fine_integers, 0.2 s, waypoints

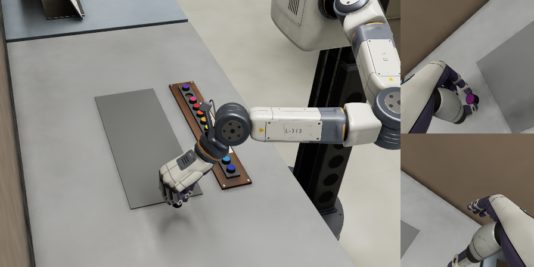R 626 -94 336, 0 0 -100, 100 0 0, 96, tips 15 -12 123, 21 106 124, 4 106 125, -13 107 122, -28 104 102. L 582 430 44, 0 0 -100, -100 0 0, 7, tips 15 -30 125, 16 -61 126, 7 -43 69, -10 -40 61, -21 -40 56. Camera 842 1191 887, -29 -72 -63, -94 33 5
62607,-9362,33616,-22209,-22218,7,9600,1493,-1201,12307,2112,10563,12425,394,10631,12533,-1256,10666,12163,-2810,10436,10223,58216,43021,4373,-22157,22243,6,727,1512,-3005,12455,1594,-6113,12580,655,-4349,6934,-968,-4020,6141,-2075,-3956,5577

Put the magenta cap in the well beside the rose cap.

62598,-9394,33609,-22213,-22214,-5,9600,1492,-1200,12307,2113,10562,12425,393,10631,12533,-1256,10666,12164,-2810,10436,10223,56716,39254,7373,-22155,22247,1,0,1607,-3950,12237,1715,-5210,12323,652,-4343,6751,-972,-4022,5930,-2085,-3933,5435
